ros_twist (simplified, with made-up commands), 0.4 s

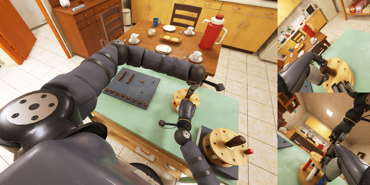R 551 81 93, 70 24 -67, 63 22 74, 0, tips 21 44 80, 17 49 125, 6 44 75, -10 40 66, -23 39 60. L 610 75 160, -1 1 -100, -100 -1 1, 24, tips 16 -27 124, 24 -65 125, 5 -66 125, -10 -40 60, -20 -39 54. Base. Head 39 52. Camera 108 47 673, 48 38 -79, 63 -78 0

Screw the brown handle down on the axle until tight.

right_twist: {linear: {x: 0.000, y: 0.000, z: 0.000}, angular: {x: 0.00, y: 0.00, z: 0.00}}
right_gripper: {position: 0.000}
right_thumb: {thumb_x: 0.000, thumb_y: 0.000, thumb_z: 0.000}
right_index: {index_x: 0.000, index_y: 0.000, index_z: 0.000}
right_middle: {middle_x: 0.000, middle_y: 0.000, middle_z: 0.000}
right_ring: {ring_x: 0.000, ring_y: 0.000, ring_z: 0.000}
right_little: {little_x: 0.000, little_y: 0.000, little_z: 0.000}
left_twist: {linear: {x: -0.001, y: -0.001, z: -0.001}, angular: {x: -0.01, y: 0.01, z: -1.60}}
left_gripper: {position: 0.009}
left_thumb: {thumb_x: 0.000, thumb_y: 0.000, thumb_z: 0.000}
left_index: {index_x: 0.000, index_y: 0.000, index_z: 0.000}
left_middle: {middle_x: 0.000, middle_y: 0.000, middle_z: 0.000}
left_ring: {ring_x: -0.002, ring_y: -0.002, ring_z: -0.003}
left_little: {little_x: -0.001, little_y: -0.003, little_z: -0.002}
cmd_vel: {linear: {x: 0.000, y: 0.000}, angular: {z: 0.000}}
head: {pan: 0.00, tilt: 0.00}
